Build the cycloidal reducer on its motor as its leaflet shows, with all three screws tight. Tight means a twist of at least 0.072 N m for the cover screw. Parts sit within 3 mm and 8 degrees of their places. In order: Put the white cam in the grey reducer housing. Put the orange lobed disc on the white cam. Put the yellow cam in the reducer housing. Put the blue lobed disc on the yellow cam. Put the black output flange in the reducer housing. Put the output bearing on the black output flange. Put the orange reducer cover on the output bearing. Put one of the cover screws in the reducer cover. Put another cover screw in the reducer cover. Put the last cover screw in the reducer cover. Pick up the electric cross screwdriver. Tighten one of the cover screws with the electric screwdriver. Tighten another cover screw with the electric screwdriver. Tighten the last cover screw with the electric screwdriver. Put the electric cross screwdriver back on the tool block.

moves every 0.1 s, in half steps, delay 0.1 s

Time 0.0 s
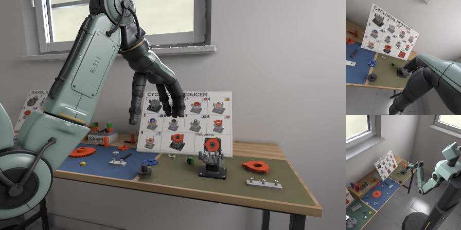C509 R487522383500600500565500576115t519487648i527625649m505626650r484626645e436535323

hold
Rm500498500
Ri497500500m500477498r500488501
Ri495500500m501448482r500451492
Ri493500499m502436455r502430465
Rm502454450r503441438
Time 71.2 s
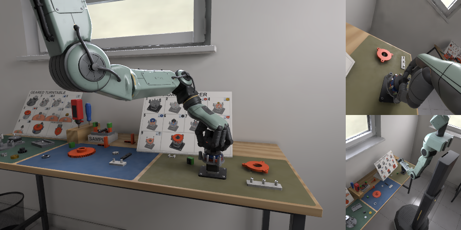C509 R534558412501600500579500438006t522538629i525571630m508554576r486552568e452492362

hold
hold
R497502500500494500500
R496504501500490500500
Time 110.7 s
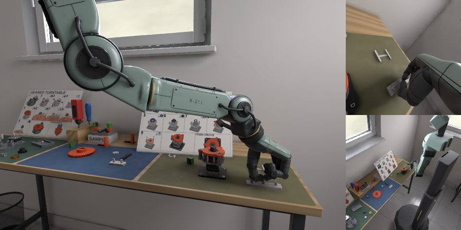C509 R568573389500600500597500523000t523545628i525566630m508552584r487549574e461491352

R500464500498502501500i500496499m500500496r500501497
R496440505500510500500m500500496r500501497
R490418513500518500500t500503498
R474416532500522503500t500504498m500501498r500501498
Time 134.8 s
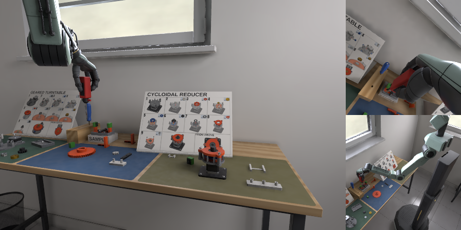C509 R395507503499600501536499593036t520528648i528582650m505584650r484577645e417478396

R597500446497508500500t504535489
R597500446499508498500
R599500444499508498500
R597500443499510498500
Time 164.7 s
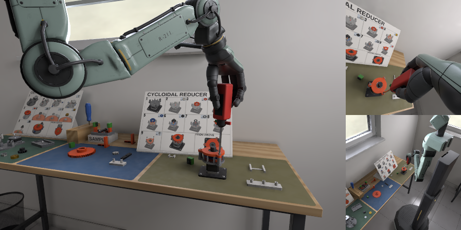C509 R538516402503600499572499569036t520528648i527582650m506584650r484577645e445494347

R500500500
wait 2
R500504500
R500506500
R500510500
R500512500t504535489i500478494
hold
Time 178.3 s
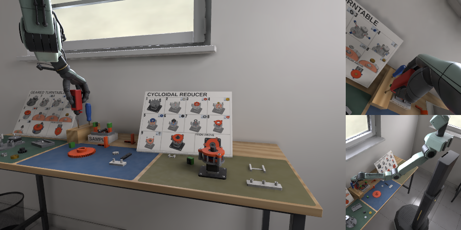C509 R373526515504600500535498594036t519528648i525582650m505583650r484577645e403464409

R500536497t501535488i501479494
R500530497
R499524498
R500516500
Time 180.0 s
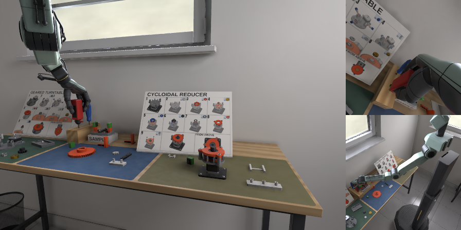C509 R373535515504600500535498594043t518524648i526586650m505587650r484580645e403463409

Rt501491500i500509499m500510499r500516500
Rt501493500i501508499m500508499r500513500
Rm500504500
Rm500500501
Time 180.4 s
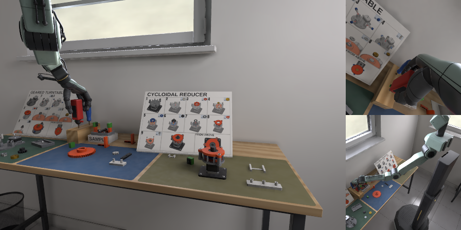C509 R373535515504600500535498594062t519516648i527596650m505598649r484596645e403463410

Rm500499500
Rm500499500
R500498500
R500494500t500501500
R500482500
R500466500
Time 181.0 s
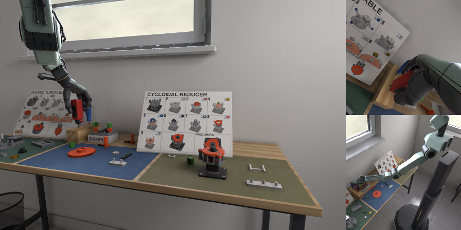C509 R373534515504600500535498594063t519515648i527597649m505597650r484597645e403464409

R500450500
R500436500
R502428499
R502426499
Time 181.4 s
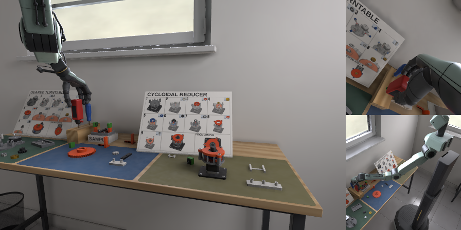C509 R373522515504600501535498594062t519516648i527597649m505597650r484597645e403465408

R500444500
R500474500
hold
hold
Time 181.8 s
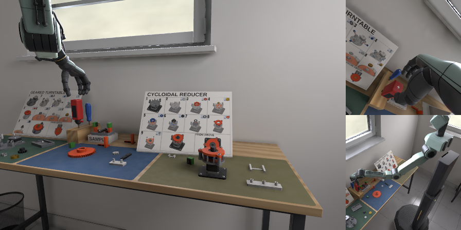C509 R373513515504600500535498594062t519516648i527597649m505597650r484597645e403464409

hold
hold
hold
hold
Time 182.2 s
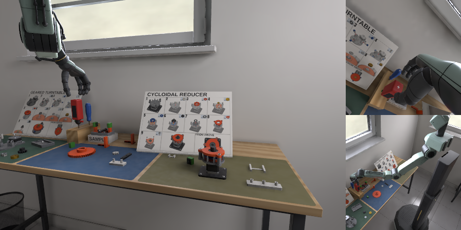C509 R373513515504600500535498594062t519516648i527597649m505597650r484597645e403464409

hold
hold
hold
hold
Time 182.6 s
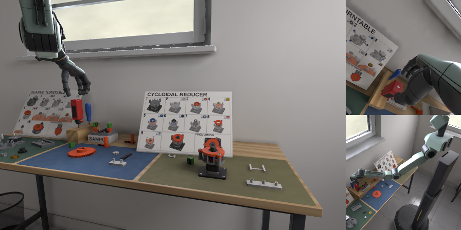C509 R373513515504600500535498594062t519516648i527597649m505597650r484597645e403464409

done
